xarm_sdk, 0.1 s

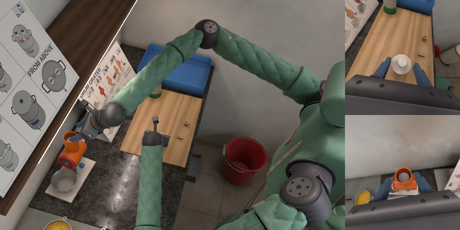R 922 268 286, 69 18 -70, 25 -97 0, 62. L 676 0 101, 12 -70 -70, -99 -17 0, 60. Camera 356 923 1389, 19 -63 -76, -91 -40 10
right.set_servo_cartesian([922.3, 267.5, 286.5, -179.7, -45.5, 14.4])
right.set_gripper_position(482)
left.set_servo_cartesian([675.8, 0.3, 101.0, -179.7, -45.2, -80.7])
left.set_gripper_position(466)

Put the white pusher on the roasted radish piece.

right.set_servo_cartesian([918.0, 266.7, 290.5, -179.8, -45.5, 14.4])
left.set_servo_cartesian([676.7, -6.0, 93.3, -179.7, -45.2, -80.6])
